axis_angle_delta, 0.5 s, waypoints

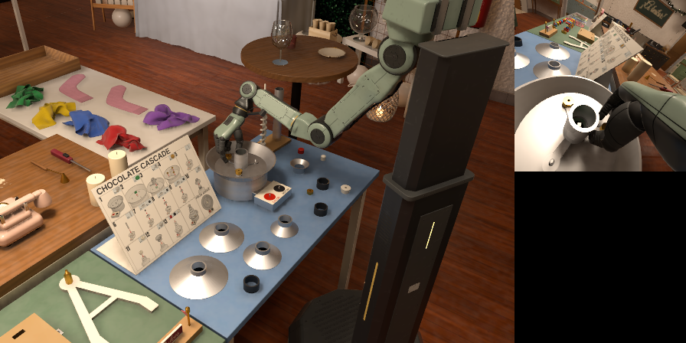R 521 343 122, -16 -2 -99, -10 99 0, 14, tips 22 33 148, 20 81 150, 8 53 90, -13 48 79. Base. Camera -892 996 1113, 73 -40 -56, -46 -89 3

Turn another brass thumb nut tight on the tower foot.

position: 3.4 -1.0 0.0; rotation: -0.31 0.95 -0.01 0.1; gripper: 1.6; thumb: -0.2 -0.2 0.0; index: 0.0 -0.1 0.0; middle: 0.0 0.0 0.0; ring: 0.0 0.0 0.0
base: 0.0 0.0 0.0
